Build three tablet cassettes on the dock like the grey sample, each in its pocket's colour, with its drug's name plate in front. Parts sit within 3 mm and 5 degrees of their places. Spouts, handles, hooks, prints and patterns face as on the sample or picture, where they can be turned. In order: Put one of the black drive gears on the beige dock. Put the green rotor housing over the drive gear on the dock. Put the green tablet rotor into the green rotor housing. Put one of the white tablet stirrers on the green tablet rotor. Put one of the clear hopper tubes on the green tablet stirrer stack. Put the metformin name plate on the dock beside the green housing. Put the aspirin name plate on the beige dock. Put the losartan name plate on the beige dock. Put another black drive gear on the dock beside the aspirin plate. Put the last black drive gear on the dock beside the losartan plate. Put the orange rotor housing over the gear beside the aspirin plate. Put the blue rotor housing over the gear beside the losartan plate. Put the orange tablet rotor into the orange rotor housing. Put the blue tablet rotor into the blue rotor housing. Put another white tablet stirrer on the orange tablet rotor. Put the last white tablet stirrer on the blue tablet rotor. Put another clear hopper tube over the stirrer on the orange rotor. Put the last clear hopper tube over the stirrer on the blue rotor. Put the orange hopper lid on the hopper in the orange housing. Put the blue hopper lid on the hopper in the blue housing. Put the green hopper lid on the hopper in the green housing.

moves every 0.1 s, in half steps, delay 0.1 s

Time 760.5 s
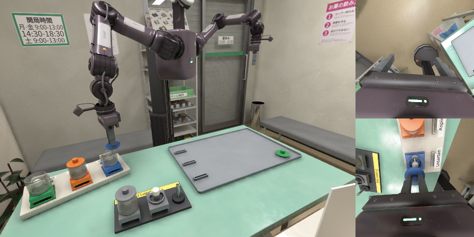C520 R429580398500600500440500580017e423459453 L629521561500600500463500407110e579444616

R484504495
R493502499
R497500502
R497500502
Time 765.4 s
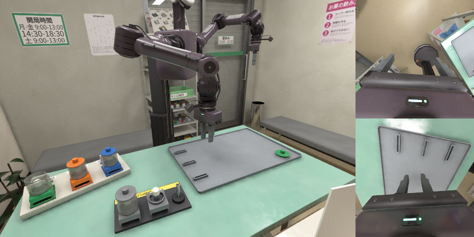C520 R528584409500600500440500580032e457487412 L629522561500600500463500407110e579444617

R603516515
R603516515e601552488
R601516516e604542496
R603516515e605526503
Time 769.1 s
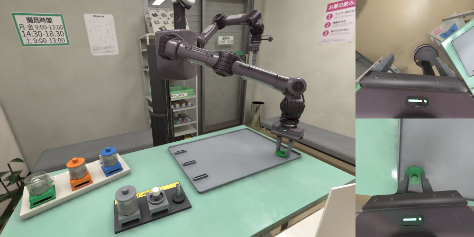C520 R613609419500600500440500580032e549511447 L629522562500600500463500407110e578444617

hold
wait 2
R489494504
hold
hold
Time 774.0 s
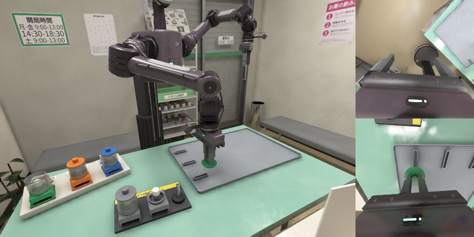C520 R523596387501600501453500588017e458501399 L603520529501600501449501414110e566444594

hold
hold
hold
hold
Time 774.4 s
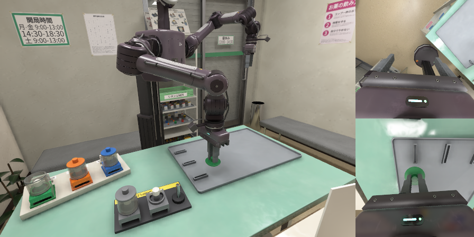C520 R528595389499600500453500588017e458501399 L609523532499600500449500414110e566444593

hold
hold
hold
hold
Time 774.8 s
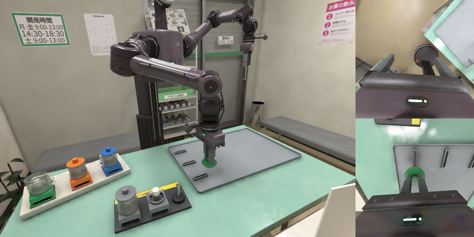C520 R525596388500600500453500588017e457501399 L606521530500600500449500414110e565444593

R499482503
R487464501
R463446496
R439436491e450468496 L494496501
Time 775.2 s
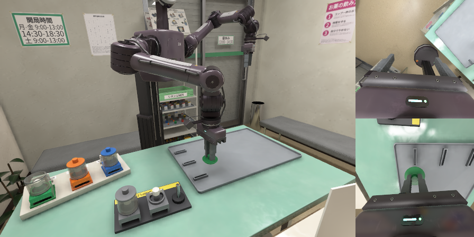C520 R525591388500600500453500588017e456500399 L607522531500600500449500414110e566444593

R419442486e429464501
R404458485
R397472485
R393480482
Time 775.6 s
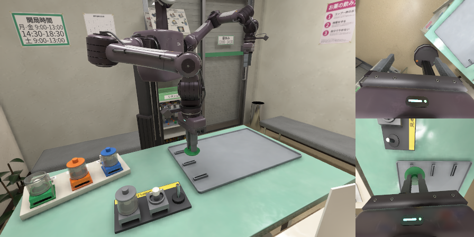C520 R506580385500600500453500588017e439493400 L607521530500600500449500414110e565444593

R392486483
R392490483
R392492483
R392492483
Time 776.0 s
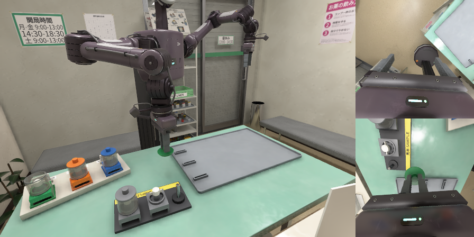C520 R482577381500600500453500588017e418491407 L606521530500600500449500414110e566444593

R394490484
R394490484
R392492483e454464545
R392492483e464446541
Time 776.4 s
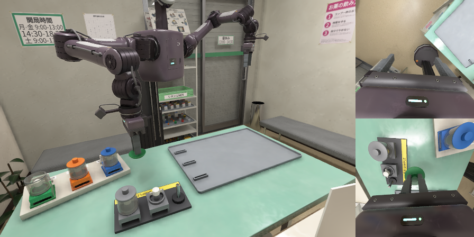C520 R458575376501600500453500588017e403488417 L607522530500600500449500414110e566444593

R392490483e470450540
R393488482
R393490482
R392490483
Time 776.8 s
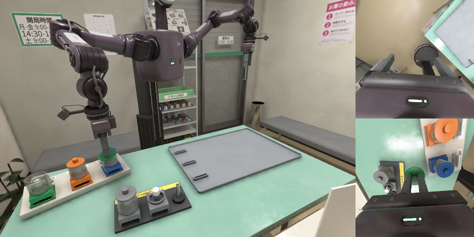C520 R434574372500600500453500588017e395477427 L607522530500600500449500414110e566444593

R392490483498500501500
R392492483
R392494483
R394496484e498500504
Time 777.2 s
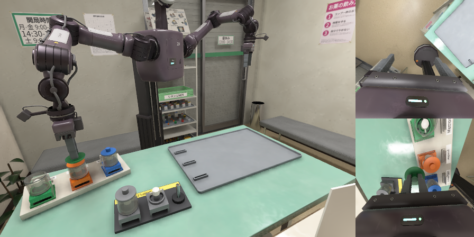C520 R407572367500600500453500588017e391472434 L607521530500600500449500414110e566444592

R394504484
R397514485
R414526487
R438534492
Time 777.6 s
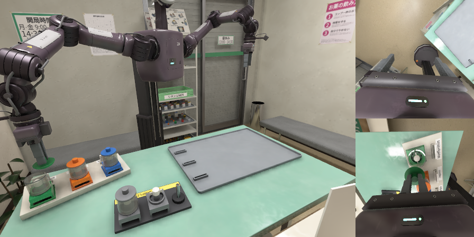C520 R388574364500600500453500588017e392473433 L606521530500600500449500414110e566444592

R466530496
R489520501
R499510503
R500504504
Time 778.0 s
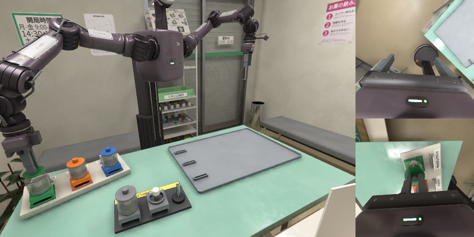C520 R381581363500600500453500588017e393476430 L607522530500600500449500414110e566444592

R499502503
hold
hold
hold
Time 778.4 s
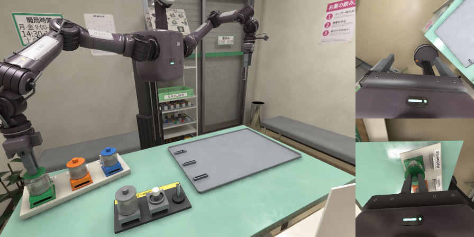C520 R381581363500600500453500588017e393477429 L607522530500600500449500414110e566444592

hold
R498500501
R496504500
R498508501
R499508503
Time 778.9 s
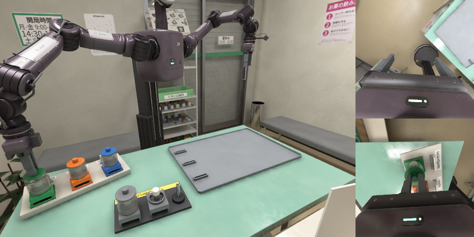C520 R381582362500600500453500588017e394477429 L607522530500600500449500414110e566444592

R499508503
R499508503
R499508503
R499510503
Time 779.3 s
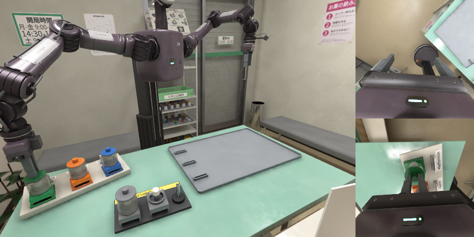C520 R381584362500600500453500588017e394478428 L607522530500600500449500414110e566444592

R499510503
R499510503
R499512503
hold
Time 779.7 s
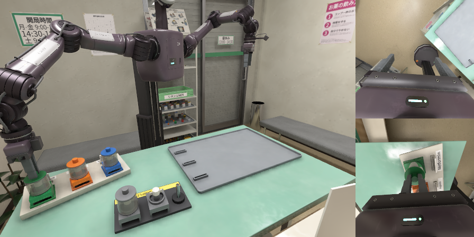C520 R381585362500600499453501588017e394479427 L607522531500600500449500414110e566444592

hold
R499504503502500499521
R499498503
R499496503
hold
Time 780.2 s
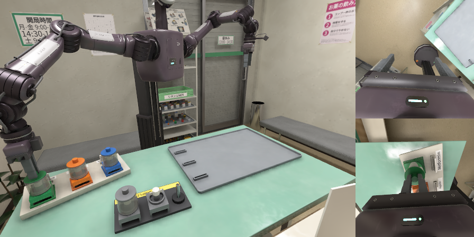C520 R381585362500600500453500588017e394478427 L607522530500600500449500414110e566444592

hold
R500494504
R500482504
R502466503
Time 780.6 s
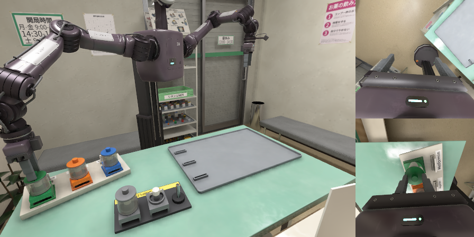C520 R381584362500600500453500588038e394477428 L607522530500600500449500414110e566444592

R516444505
R537430509
R568452514e490484522
R592484517
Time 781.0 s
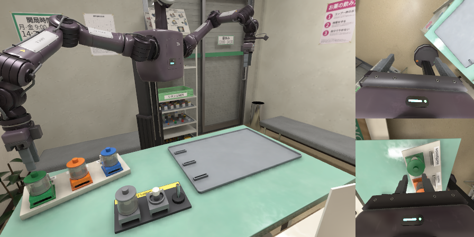C520 R385573363500600500453500588038e393473431 L606521530500600500449500414110e566444592

R594502516
R576506512500500500500
R552504510
R530502508
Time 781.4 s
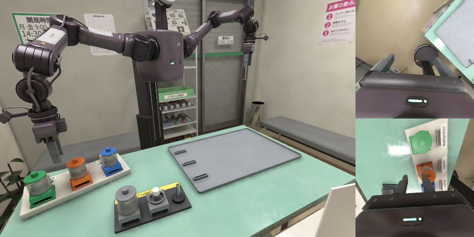C520 R404572365500600500453500588038e392473433 L607522530500600500449500414110e566444592

R513500506
hold
hold
R501498502
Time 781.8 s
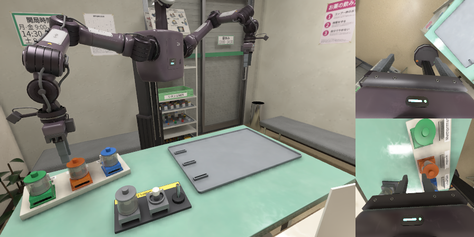C520 R408573366500600500453500588038e392473433 L606521530500600500449500414110e566444592

hold
hold
hold
hold
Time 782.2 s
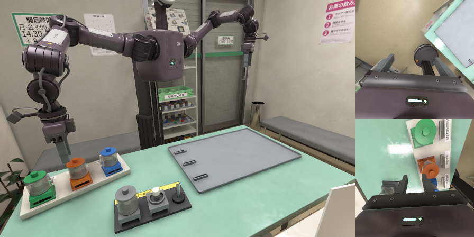C520 R408573366500600500453500588038e392473433 L607522530500600500449500414110e566444592

hold
hold
hold
hold
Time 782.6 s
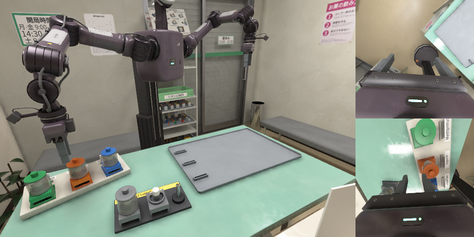C520 R408573366500600500453500588038e392473433 L607522530500600500449500414110e566444592

hold
hold
hold
hold
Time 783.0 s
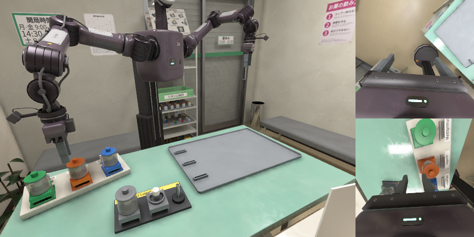C520 R408573366500600500453500588038e392473433 L607522530500600500449500414110e566444592

done
